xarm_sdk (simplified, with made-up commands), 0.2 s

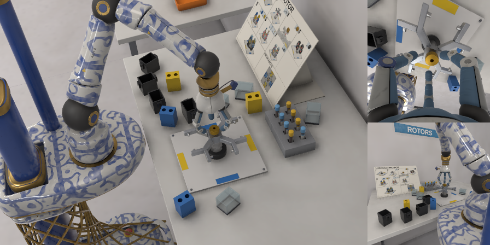R 445 -96 1038, -1 1 -100, -19 -98 -1, 53, tips 0 -35 147, 30 17 147, -29 17 147. Base. Camera 187 -1286 2358, 10 68 -73, 96 -26 -11
arm.set_servo_cartesian([444.7, -95.7, 1038.1, -179.6, 0.4, -10.7])
arm.set_gripper_position(316)
arm.move_thumb(0.0, -34.6, 146.9)
arm.move_index(30.1, 17.0, 146.7)
arm.move_middle(-29.3, 17.1, 146.6)
base.move(0.0, 0.0, 0.0)

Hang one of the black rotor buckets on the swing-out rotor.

arm.set_servo_cartesian([442.1, -78.5, 1043.6, -178.1, 0.2, 1.4])
arm.set_gripper_position(419)
arm.move_thumb(0.0, -43.2, 146.2)
arm.move_index(36.8, 22.0, 146.6)
arm.move_middle(-37.5, 21.3, 146.6)
